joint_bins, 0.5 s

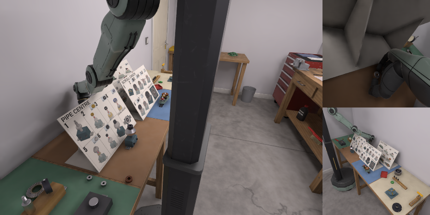R joints 27 39 30 10 -102 -159, 505 -200 3, 0 -5 -100, -67 74 -4, 19, tips 22 30 128, 23 83 131, 8 52 90, -13 48 80. Torso joints 838. Base. Camera -171 470 654, 28 -82 -49, -94 -34 3

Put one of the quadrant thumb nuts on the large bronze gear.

128 128 126 128 129 128 26 128 132 128 129 124 128 128 128 128 128 128 128 128 128 128 128
